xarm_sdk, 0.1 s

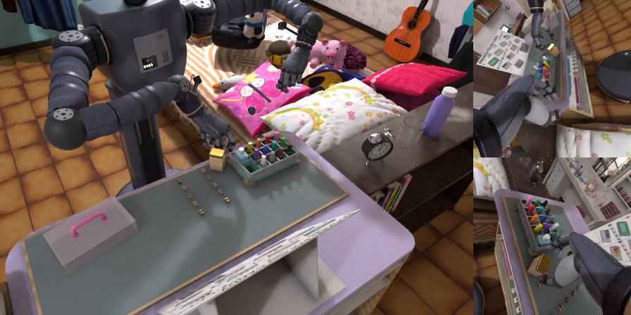R 433 -4 103, 0 -1 -100, 84 54 0, 55, tips 15 12 125, 24 81 126, 7 82 125, -10 41 66, -22 39 60. L 401 350 161, 0 1 -100, -26 97 0, 24, tips 15 -27 124, 24 -66 125, 6 -66 125, -10 -40 66, -21 -39 60. Base. Camera 1075 -532 831, -53 51 -68, 67 74 3
right.set_servo_cartesian([432.6, -3.5, 103.3, 180.0, 0.4, 122.6])
right.set_gripper_position(486)
right.move_thumb(15.2, 11.6, 124.5)
right.move_index(24.1, 81.2, 125.5)
right.move_middle(6.5, 81.8, 125.3)
right.move_ring(-10.2, 40.7, 65.7)
right.move_little(-21.6, 38.6, 59.6)
left.set_servo_cartesian([401.0, 350.3, 160.6, 179.7, 0.1, -165.1])
left.set_gripper_position(209)
left.move_thumb(15.1, -27.5, 124.4)
left.move_index(24.2, -65.7, 125.2)
left.move_middle(6.2, -66.4, 125.3)
left.move_ring(-9.9, -40.3, 66.1)
left.move_little(-20.9, -39.1, 59.9)
base.move(0.0, 0.0, 0.0)

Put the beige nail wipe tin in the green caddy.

right.set_servo_cartesian([432.8, -3.4, 100.2, 179.9, 0.4, 122.6])
right.set_gripper_position(483)
right.move_thumb(15.3, 11.6, 124.6)
right.move_index(24.1, 81.4, 125.5)
right.move_middle(6.8, 81.7, 125.3)
right.move_ring(-10.3, 40.7, 65.3)
right.move_little(-21.4, 39.2, 59.4)
left.set_servo_cartesian([401.0, 350.1, 160.7, 179.7, 0.1, -165.1])
left.set_gripper_position(212)
left.move_thumb(15.3, -27.0, 124.3)
left.move_index(24.2, -65.8, 125.1)
left.move_little(-21.1, -39.2, 59.5)
base.move(0.2, 0.0, 0.0)
